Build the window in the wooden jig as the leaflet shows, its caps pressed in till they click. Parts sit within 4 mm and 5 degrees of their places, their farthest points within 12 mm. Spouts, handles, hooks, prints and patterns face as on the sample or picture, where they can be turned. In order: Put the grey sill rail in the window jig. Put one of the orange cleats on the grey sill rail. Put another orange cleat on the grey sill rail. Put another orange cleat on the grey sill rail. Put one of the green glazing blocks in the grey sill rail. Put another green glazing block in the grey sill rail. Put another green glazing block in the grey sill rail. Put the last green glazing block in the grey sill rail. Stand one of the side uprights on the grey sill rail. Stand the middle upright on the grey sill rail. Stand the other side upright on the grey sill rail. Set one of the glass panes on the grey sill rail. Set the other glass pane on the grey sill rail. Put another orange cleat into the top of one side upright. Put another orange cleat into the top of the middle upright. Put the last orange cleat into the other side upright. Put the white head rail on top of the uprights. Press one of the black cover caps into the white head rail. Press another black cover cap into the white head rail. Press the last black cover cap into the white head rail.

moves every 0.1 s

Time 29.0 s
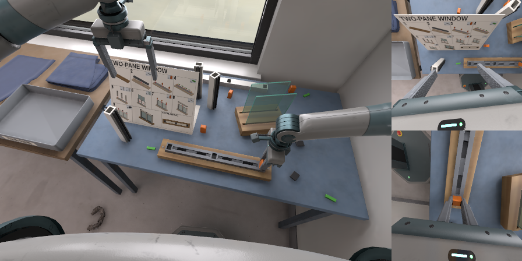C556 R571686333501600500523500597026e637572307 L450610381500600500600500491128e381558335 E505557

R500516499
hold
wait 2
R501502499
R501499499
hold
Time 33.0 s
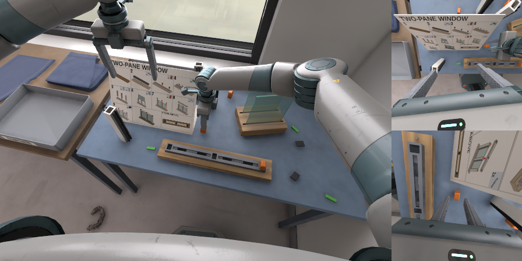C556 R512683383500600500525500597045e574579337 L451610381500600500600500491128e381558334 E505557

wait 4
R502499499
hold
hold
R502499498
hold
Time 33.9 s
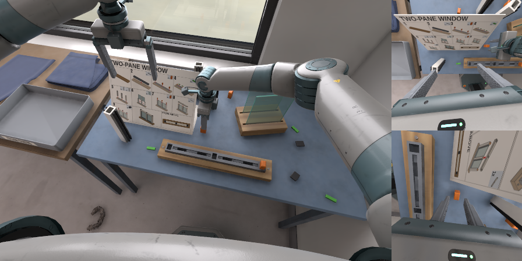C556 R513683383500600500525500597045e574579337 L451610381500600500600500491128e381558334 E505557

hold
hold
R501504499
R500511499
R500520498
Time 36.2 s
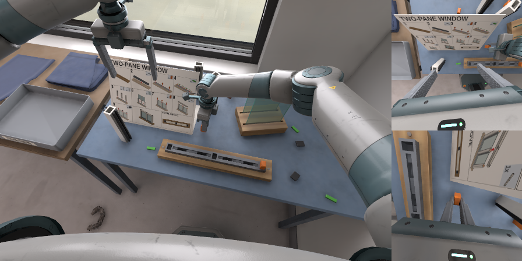C556 R513689381500600501532500595018e575582336 L451610381500600500600500491128e381558334 E505557

R508474469500534500500
R508479468499539500500
R508481467499541500500e524492497
R509484467499542500500e523494496
R509485466500543500500e523496495
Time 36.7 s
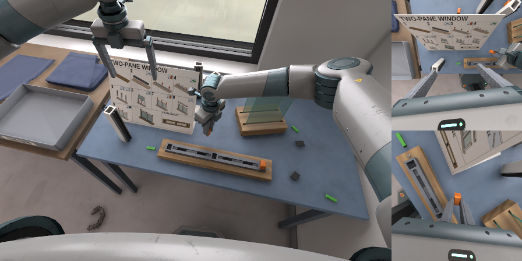C556 R516680369500600501574500568018e586577335 L451610381500600500600500491128e381558334 E505557

R509486466500543500500e522499494
R508487466500543501500e520501494
R508488465500542501500
R509489465499542501500
R509491465499540500500
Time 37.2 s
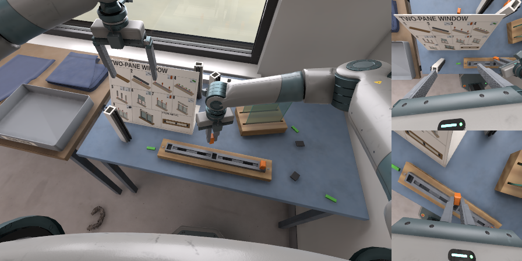C556 R519675356500600501599500516018e595577333 L450610381500600500600500491128e381558334 E505557

R509493466499537500500
R508500468500529500500
R507507472500521500500
R505513480e505511494
R503515489
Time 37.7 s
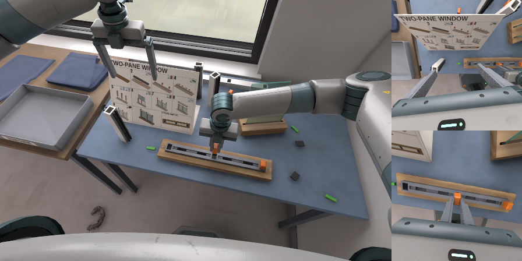C556 R521676345500600501598500478018e600581329 L450610381500600500600500491128e381558334 E505557

R501513495
R501509497
R501505499
hold
hold
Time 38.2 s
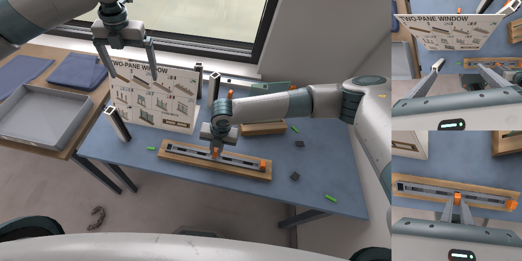C556 R522680343500600500597500477018e600584328 L451610381500600500600500491128e381558334 E505557

hold
hold
hold
hold
R500499499
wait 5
R499501499500501500500
R499503498
R499506498
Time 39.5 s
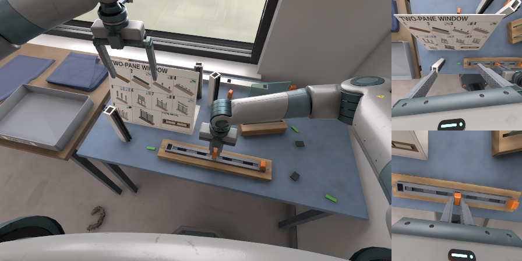C556 R521681343500600500597500476018e599584328 L450610381500600500600500491128e381558334 E505557

R500510498
R500512498
R500513499
R501513499
R501514499
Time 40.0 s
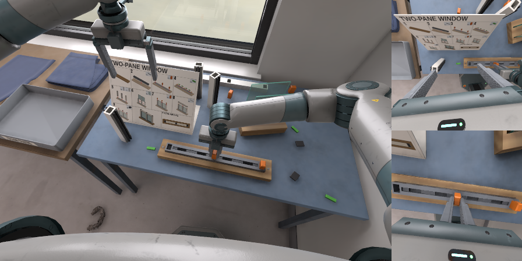C556 R521685344500600500597500476018e598587328 L450610381500600500600500491128e381558335 E505557

R501517499
R500517499
R500514499
hold
hold
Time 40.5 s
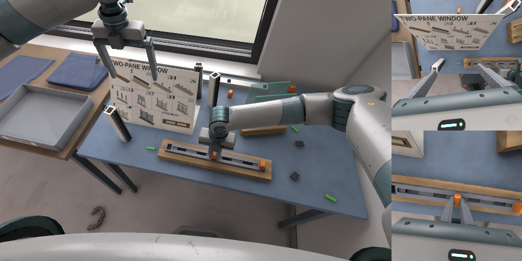C556 R521689344500600500597500476018e598589327 L450610381500600500600500491128e381558335 E505557

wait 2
R501502499
R501499499
R501498499
R500498499500500500513
hold
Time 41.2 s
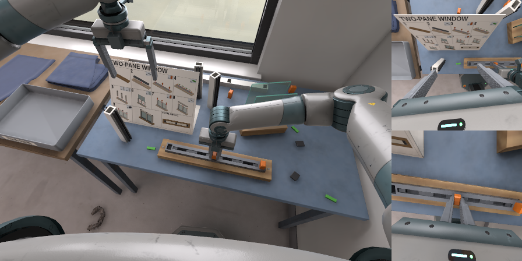C556 R521688343500600500597500476019e598589327 L451610381500600500600500491128e381558334 E505557

hold
hold
R501499498
hold
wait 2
R501492499e500493503
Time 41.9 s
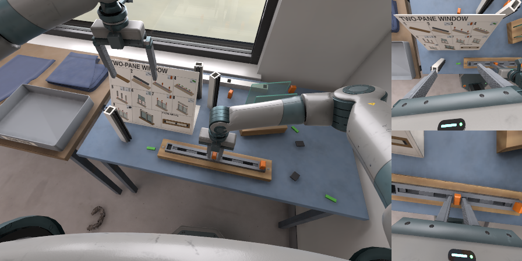C556 R521688343500600500597500476031e598589327 L450610381500600500600500491128e381558334 E505557

R501485499
R501474499
R502466498
R505451498
R511438497e519462505
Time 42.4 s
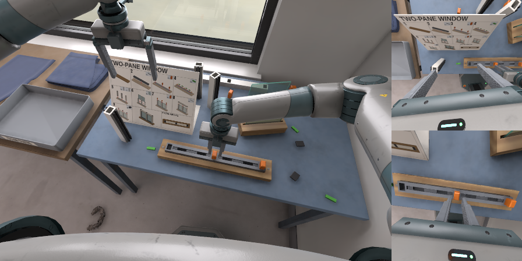C556 R522676343500600500597500476031e600583328 L451610381500600500600500491128e381558334 E505557

R520429494e528454502
R527424492e533451498
R534424489e540449492
R540424488e544450486
R545426487499500500500e546450480
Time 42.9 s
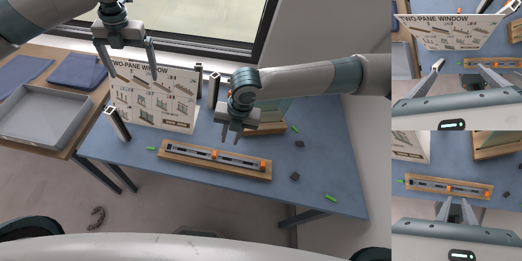C556 R533647340500600501597500476031e613564327 L450610381500600500600500491128e381558334 E505557

R548428486e549451474
R550430486
R549432486
R546438487
R540446488
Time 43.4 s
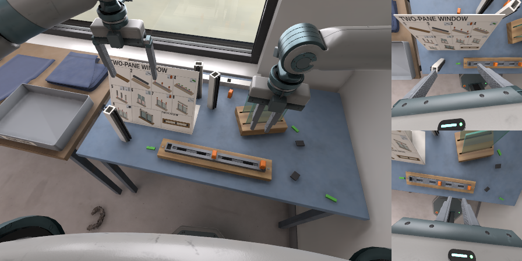C556 R551620335500600501597501476031e632545315 L450609381500600500600500491128e380558335 E505557

R531459490
R522470493
R513481495
R508488497
hold
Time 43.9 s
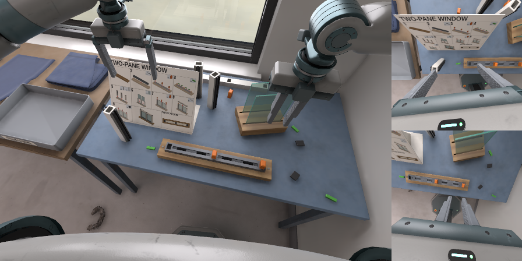C556 R559610333500600500597500476031e639539307 L450610381500600500600500491128e381558335 E505557

hold
R501498499
hold
hold
B503503500
B510510500
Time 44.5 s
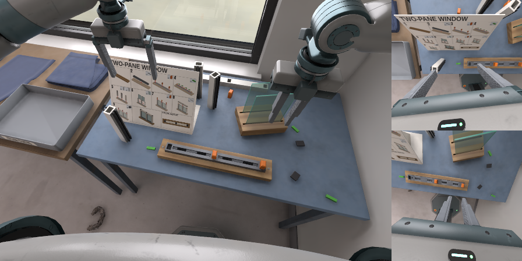C556 R559609333500600500597500476031e639539307 L450609381500600500600500491128e380558335 E505557

B521521500
B531531499
B539539499
B543543500
B543543500
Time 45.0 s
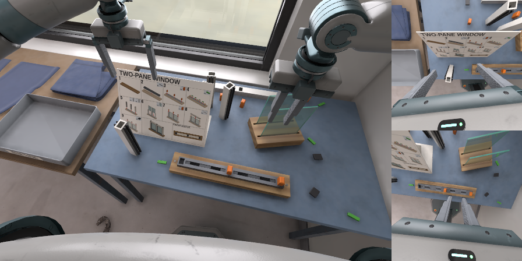C556 R559609334500600500597500476031e642539304 L450610381500600499600500491128e383558332 E505557

B539539499
R503498494 B532532499
B523523500
B512512500
hold
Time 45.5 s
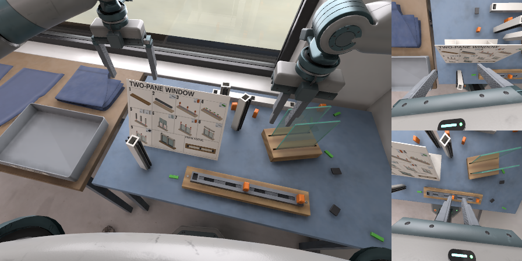C557 R560609332500600500597500476031e642538304 L451610380500600500600500491128e382557333 E505557

hold
hold
hold
hold
hold
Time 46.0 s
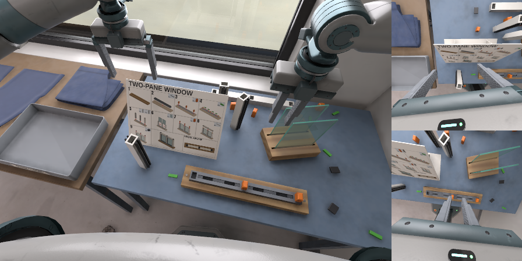C556 R559609333500600500597500476031e640539306 L450610381500600500600500491128e381558335 E505557

hold
hold
hold
hold
hold
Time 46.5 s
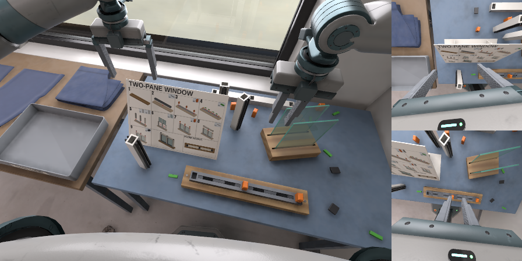C556 R559609333500600500597500476031e640539307 L450609381500600500600500491128e380558335 E505557

hold
E497500
E479498
E448496
E414493
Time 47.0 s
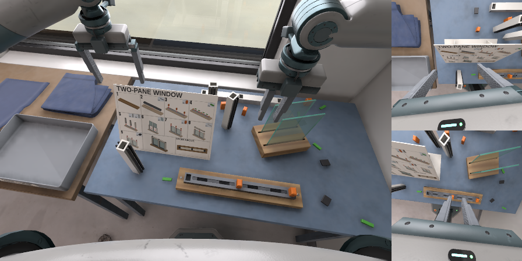C556 R548609339500600500599500487031e631539322 L435610374500600500600500502128e370558320 E498556

E392491
E390491
E409492
E442495
hold
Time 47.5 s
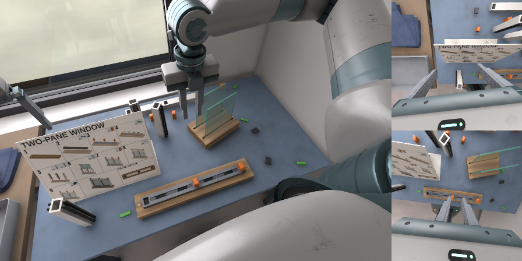C553 R496610349500600500594500534031e578539371 L379610329500600500588500547128e347558251 E471554

hold
hold
hold
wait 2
R499504504500500500514
R496510511
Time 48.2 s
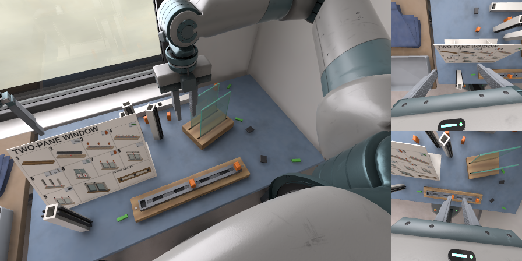C553 R494610349500600500593500536045e575539373 L377610326500600500587500549128e346558248 E470554

R491522524500501500500
R486533536500502500500
R482542547500504500500
R479548554501506500500
R478552558501508500500e479526504
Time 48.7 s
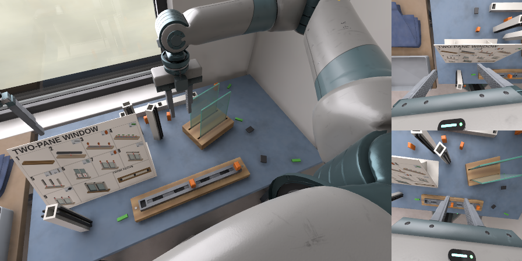C553 R488622363500600499595500533045e572547374 L377610326500600500587500549128e346558248 E470554

R478554559501509500500
R477554560501509501500
R477553560501509501500
R477553560502509501500
R477554560502509501500
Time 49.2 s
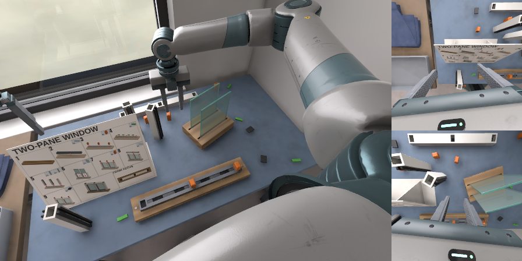C553 R480644387501600498598500521045e562558375 L377610326500600500587500549128e346558248 E470554

R477555559502509501500e455532498
R477555558501509501500e451533495
R478556557502508501500e443534493
R479556554502507501500
R482553546502505500500
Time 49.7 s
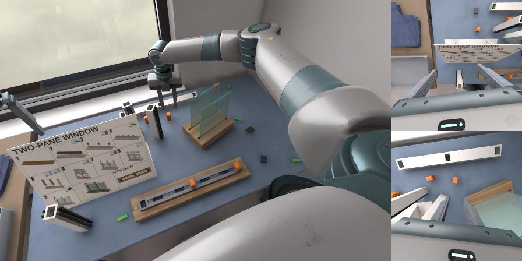C553 R471666410500600499600500510045e543571373 L377610326500600500587500549128e346558248 E470554

R486548536
R491538523
R496528512502501501500
R499518504
R501511501
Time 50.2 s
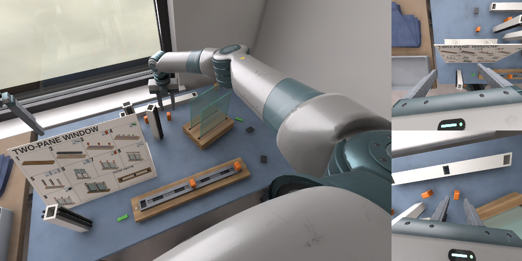C553 R468681420500600499600500507045e528582368 L378610326500600500587500549128e347558248 E470554

R500506499
hold
R500500499
hold
hold
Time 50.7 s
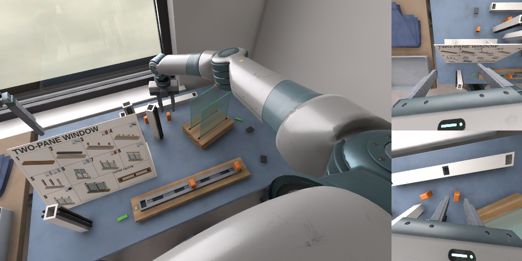C553 R467683420500600500600500507045e528583368 L377610326500600500587500549128e347558248 E470554

hold
hold
hold
R501498498
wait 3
R501505499
R501512499500499500500
R501521498500498500500
R501526498500497500500
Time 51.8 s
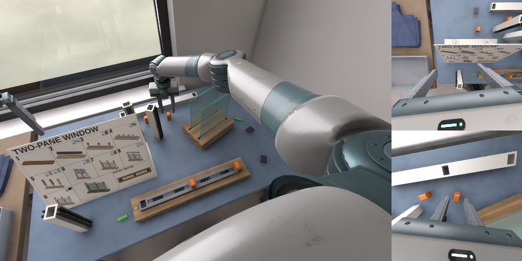C553 R467686420500600500600500508045e526585367 L377610326500600500587500549128e346558248 E470554

R502525498
R501520499
R502512498
hold
hold
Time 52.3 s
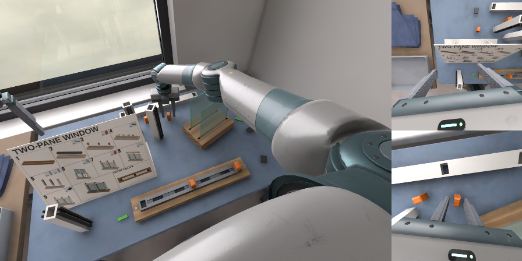C553 R467694420500600500600500510045e521590363 L378610326500600500587500549128e347558248 E470554

R502499499500500500460
R502499499500500500460
R501499498500500500460
R501499498500500500482
hold
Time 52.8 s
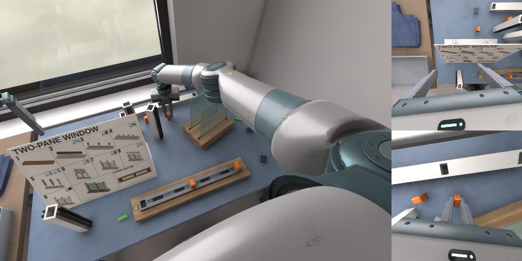C553 R467694420500600500600500509018e520591363 L377610326500600500587500549128e347558248 E470554

hold
hold
R502491498
R502483497
R503471494e521479514
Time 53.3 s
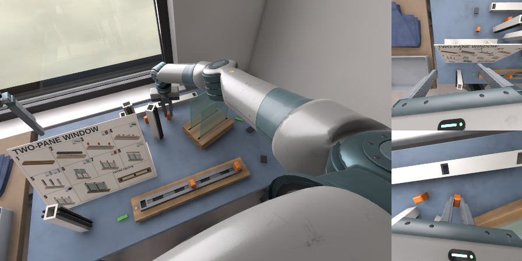C553 R467692420500600500600500509018e522590364 L378610326500600500587500549128e347558248 E470554

R505462488e530474518
R509458478500499500500e540470520
R513459465499498500500
R516464451499497500500
R518469439499496500500
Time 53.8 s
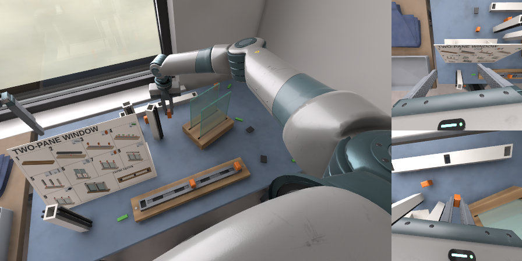C553 R470677409500600501599500512018e539578371 L377610326500600500587500549128e346558248 E470554

R517476429499495500500e544484507
R516483421499494500500e536489504
R512488417499494500500e524493502
R508493414499493500500e514497501
R503496414499493500500
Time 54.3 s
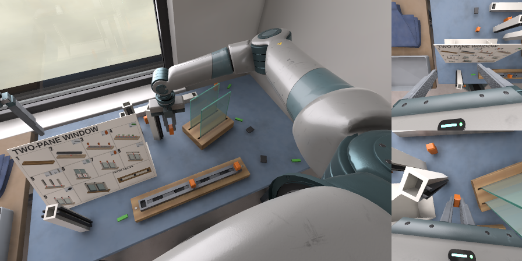C553 R475671378500600501598500520018e554573373 L377610326500600500587500549128e346558248 E470554

R498498413499493500500
R492498414499494500500
R487498414499494499500
R482498416499494499500e462515495
R478499418499493500500e453516492
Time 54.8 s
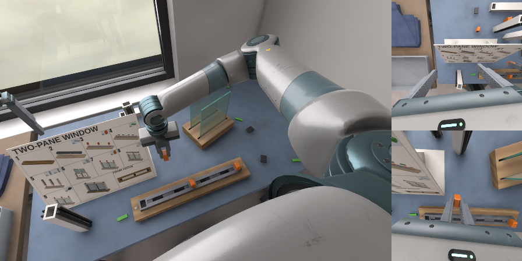C553 R470671345500600500596500528018e548577373 L377610326500600500587500549128e346558248 E470554

R474500419499493500500e446517489
R470501421499493500500e441520485
R466503424e437522480
R464506429500496500500e437523476
R468510440e445523475
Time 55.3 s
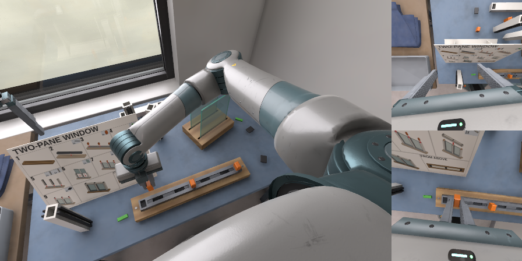C553 R457673316501600500594499535018e525585367 L377610326500600500587500549128e347558248 E470554

R473514454500498501500e458521477
R484517471
R492517485
R498515494
R500510498
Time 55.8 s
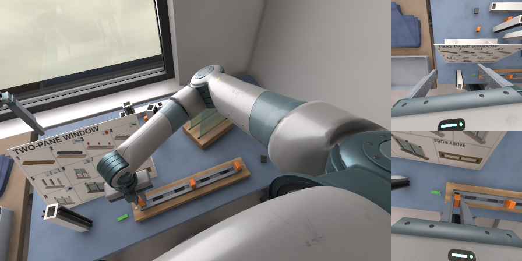C553 R451679306500600500593500536018e514592360 L378610326500600500587500549128e347558248 E470554

R501506499
hold
hold
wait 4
R501499500
R501500501
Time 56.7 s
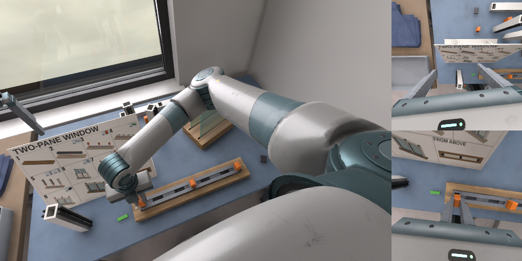C553 R451680306500600500593500536018e514593360 L377610326500600500587500549128e347558248 E470554

hold
hold
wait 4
R501500499
R501502499
R501507499
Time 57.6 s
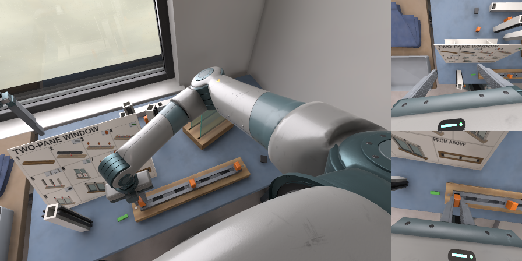C553 R451681307500600500593500536018e514593360 L377610326500600500587500549128e347558248 E470554

R501512500
R501516500
R501517500
R501518499
R502519500
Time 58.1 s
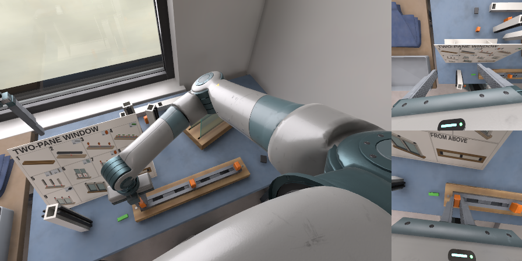C553 R451686307500600500593500536018e514596358 L377610326500600500587500549128e347558248 E470554

R502516500
R502511500
hold
hold
R502502500
R502499500e498497501
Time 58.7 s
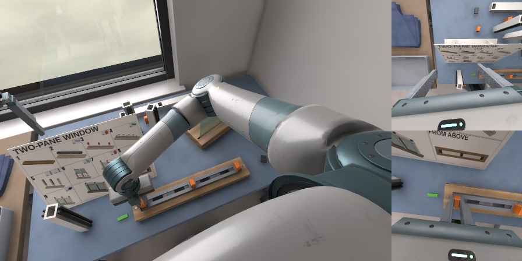C553 R451688307500600500593500536018e515598358 L377610326500600500587500549128e347558249 E470554

hold
R502499500500500500513
hold
hold
hold
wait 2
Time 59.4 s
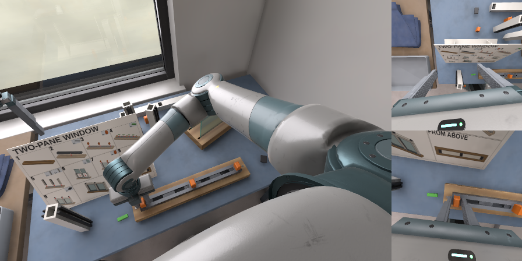C553 R451688307500600500593500536031e514597358 L377610326500600500587500549128e347558248 E470554

R501492499
R501485499
R500476499500498500500
R498472498500495500500
R493475496500486500500
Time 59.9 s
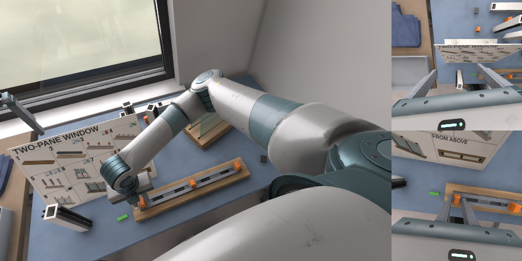C553 R451683306500600500593500538031e514594359 L377610326500600500587500549128e347558248 E470554

R488481493500477500500
R484490490500467500500e474480497
R482496489500461500500
R482500489500457500500
R482503489500455500508
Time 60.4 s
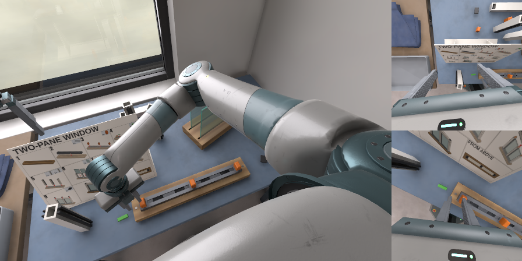C553 R445678303500600500569500572031e505587358 L377610326500600500587500549128e347558248 E470554

R482505490500455500500
R482507490500455501500e473488489
R482508490500455501500
R483509490500455500500
R483510490500455500500
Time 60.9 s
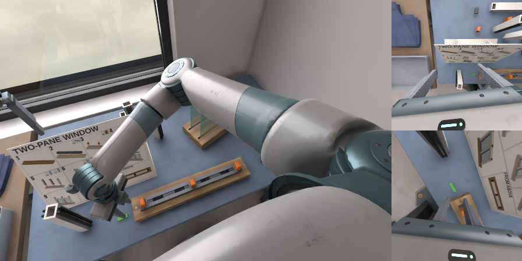C553 R437681299500600500514500599039e494582354 L378610326500600500587500549128e347558248 E470554

R484511491500456500500
R486515492500459501500e480496486
R489518493500465501500e483501486
R493521495500475500500
R496521497500486500500
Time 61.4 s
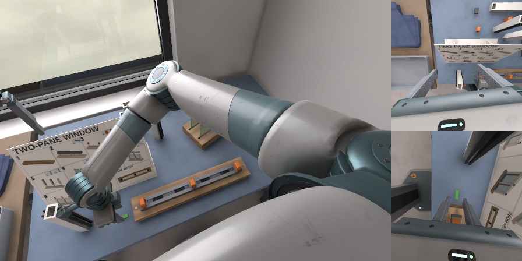C553 R432687297500600500463500593039e487582349 L378610326500600500587500549128e347558249 E470554

R499517498
R500512499
hold
R501503500
hold
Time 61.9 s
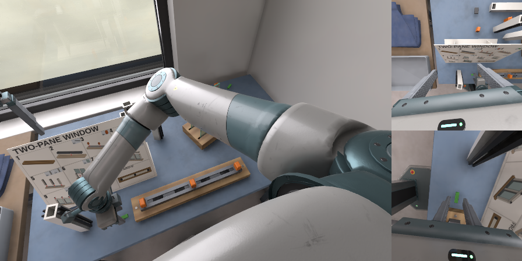C553 R431693296500600500458500591039e486585347 L378610326500600500587500549128e347558249 E470554

hold
R502500499
hold
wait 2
R502506500
R502512499
